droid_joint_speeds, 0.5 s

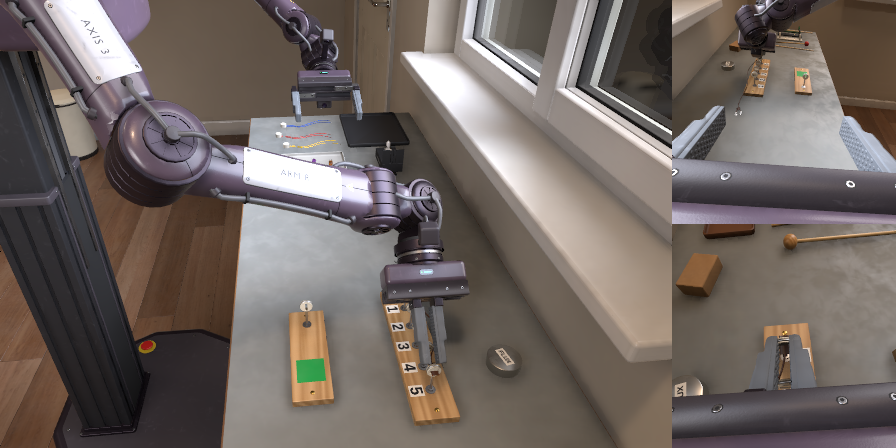R joints 30 31 -50 62 0 -91 -60, 530 -427 67, 0 -78 -63, -100 0 0, 9. L joints 57 59 -95 95 -13 44 -137, 442 81 208, 1 -96 -27, -100 -1 1, 110. Torso joints 846. Camera 353 -861 577, 9 83 -56, 99 -11 0

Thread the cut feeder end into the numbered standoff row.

[0.00, 0.00, 0.00, 0.00, 0.00, 0.00, 0.00, 0.62, 0.00, 0.00, 0.00, 0.00, 0.00, 0.00, 0.00, 0.00, 0.000]
